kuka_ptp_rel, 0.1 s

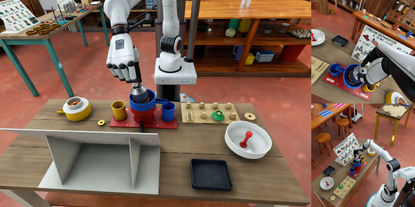R joints 29 3 102 17 60 -56, 597 -149 951, -2 22 -98, 100 -1 -2, 16, tips 22 40 176, 22 91 177, 9 63 90, -14 59 80, -31 59 73. Torso joints 330. Camera 1170 -39 1328, -76 -5 -65, -5 100 -2

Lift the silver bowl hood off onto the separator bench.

PTP_REL {A1 0.01, A2 -0.12, A3 -0.77, A4 -0.64, A5 0.92, A6 0.30}
GRIP(0.1)
